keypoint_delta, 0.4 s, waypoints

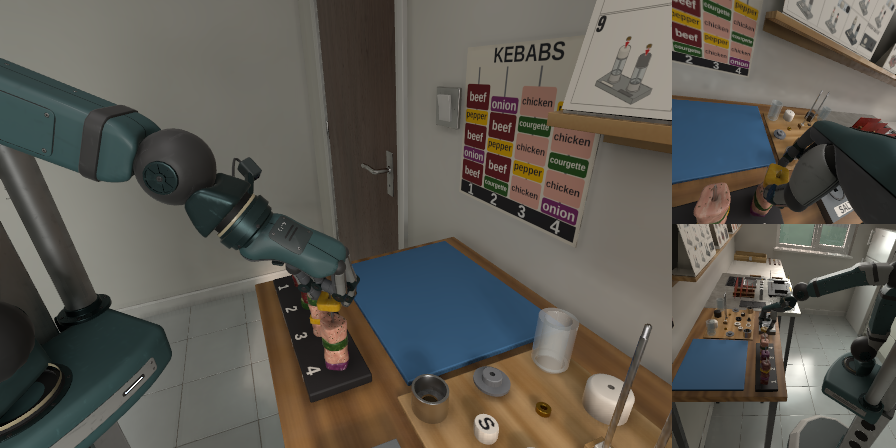R -31 272 377, 14 94 30, 91 0 -41, 17, tips 15 23 125, 15 66 125, 7 44 64. Base. Camera 406, -4 41 91, 100 9 0

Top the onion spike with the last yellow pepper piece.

R499527500515501494487501506t500507499i501494499m500500500 B500500500
